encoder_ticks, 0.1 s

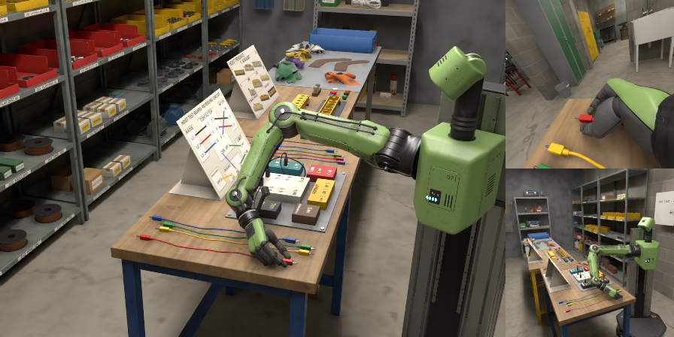R joints -42 102 96 51 121, 378 -313 813, -33 71 -62, 91 42 0, 12, tips 16 28 125, 15 67 126, 6 43 74, -10 41 66. Torso joints 538. Base. Camera 1492 497 1676, -71 -59 -40, -64 76 1
1567,3208,3135,2632,3425,12,16,28,125,15,67,126,6,43,74,-10,41,66,538,0,0,2048

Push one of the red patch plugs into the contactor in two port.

1567,3208,3136,2630,3424,5,15,33,125,15,62,125,6,43,74,-10,41,66,538,0,0,2048
